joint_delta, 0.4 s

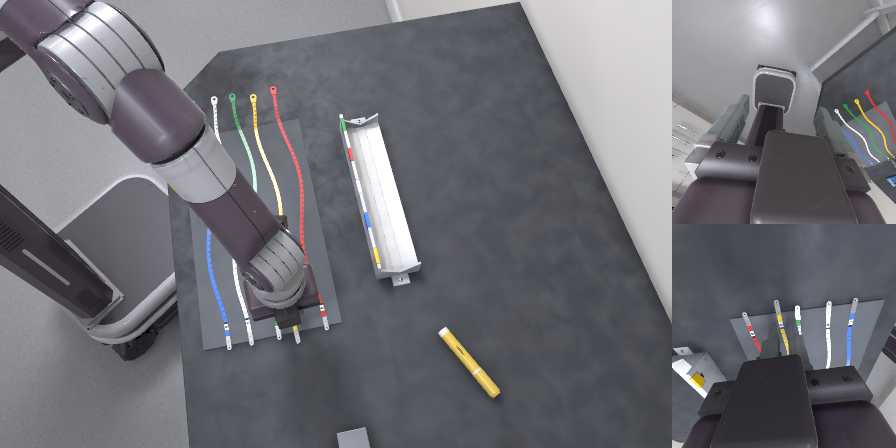R joints 87 71 23 52 0 34 36, 86 -674 35, 0 1 -100, -84 55 0, 16. L joints -33 36 13 97 0 35 33, 412 -38 242, 0 0 -100, 0 -100 0, 94. Torso joints 888. Camera -40 -908 874, 31 30 -90, 67 -74 -2

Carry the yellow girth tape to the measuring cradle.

R500526490479494502497500
